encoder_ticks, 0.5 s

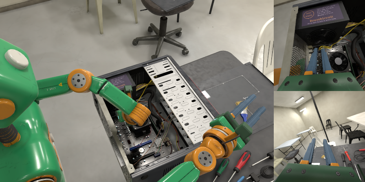R joints 135 39 -142 69 -125 -3 100, 632 -220 397, 96 27 -4, 23 -86 -45, 27. L joints 106 -13 -122 56 -75 106 143, 389 102 106, -3 64 -76, 99 -7 -9, 12. Torso joints 673. Camera 198 -420 908, 28 57 -77, 89 -45 0
3589,2488,431,2828,625,2009,3186,27,3249,1898,655,2682,1198,3259,3678,12,673

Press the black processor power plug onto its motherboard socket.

3589,2488,431,2828,625,2008,3186,27,3148,1845,594,2617,1167,3258,3685,9,673
